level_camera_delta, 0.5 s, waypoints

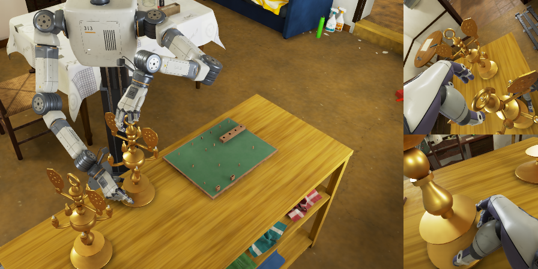R -245 1315 1101, 75 64 18, 24 -1 -97, 69, tips 15 -12 123, 15 100 125, 6 43 75, -10 40 66, -22 39 60. L -216 921 1091, 0 100 0, 49 0 87, 69, tips 15 -4 124, 24 -87 126, 7 -88 125, -10 -41 66, -22 -39 59. Base. Camera 2156, 3 66 75, 100 -4 0

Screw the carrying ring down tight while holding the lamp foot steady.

R500506501500500501485t496508502i499496500m500501500l500500500 L503500516500500500499t500498500i500500500m500500500l500500499 B500500500
